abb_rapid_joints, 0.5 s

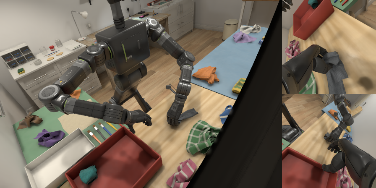R joints 74 72 -81 101 118 -68 -69, 388 -296 980, 1 0 -100, 0 100 0, 60, tips 15 9 124, 21 84 125, 4 84 125, -13 85 122, -28 87 109. L joints 49 12 -69 81 64 -69 -35, 410 -53 821, 1 16 -99, 4 99 16, 12, tips 17 -39 122, 20 -65 125, 4 -67 125, -12 -65 122, -28 -67 109. Torso joints 357. Base. Camera 843 -561 1619, -63 44 -64, 68 72 -17
T_ROB_R: MoveAbsJ [74.3,71.9,-81.4,101.4,117.8,-67.7,-69.1], vmax, fine, tool0;
T_ROB_R: g_MoveTo 60.0;
T_ROB_R: Set_thumb [14.6,8.9,123.9];
T_ROB_R: Set_index [21.0,83.8,125.4];
T_ROB_R: Set_middle [3.8,84.1,125.1];
T_ROB_R: Set_ring [-12.6,84.6,121.8];
T_ROB_R: Set_little [-27.6,86.9,109.0];
T_ROB_L: MoveAbsJ [49.5,12.4,-68.7,81.0,64.4,-68.7,-34.7], vmax, fine, tool0;
T_ROB_L: g_MoveTo 11.9;
T_ROB_L: Set_thumb [16.6,-38.9,121.8];
T_ROB_L: Set_index [20.4,-64.5,124.7];
T_ROB_L: Set_middle [4.5,-67.0,124.6];
T_ROB_L: Set_ring [-12.5,-65.1,121.8];
T_ROB_L: Set_little [-27.8,-66.9,109.3];
Set_torso [357.3];
Set_base [0.0,0.0,0.0];

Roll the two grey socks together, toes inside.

T_ROB_R: MoveAbsJ [74.3,71.9,-81.3,101.5,117.8,-67.8,-69.0], vmax, fine, tool0;
T_ROB_R: g_MoveTo 60.1;
T_ROB_R: Set_thumb [14.6,9.0,123.9];
T_ROB_R: Set_index [20.6,84.8,125.3];
T_ROB_R: Set_middle [3.9,84.2,125.1];
T_ROB_R: Set_ring [-12.5,84.8,121.8];
T_ROB_R: Set_little [-27.4,86.6,108.8];
T_ROB_L: MoveAbsJ [46.2,16.7,-64.9,82.9,72.3,-62.1,-42.9], vmax, fine, tool0;
T_ROB_L: g_MoveTo 10.9;
T_ROB_L: Set_thumb [15.3,-37.0,123.2];
T_ROB_L: Set_index [20.4,-62.6,124.3];
T_ROB_L: Set_middle [4.5,-64.6,124.5];
T_ROB_L: Set_ring [-12.5,-61.0,121.8];
T_ROB_L: Set_little [-27.8,-63.3,109.3];
Set_base [-0.1,0.0,0.0];
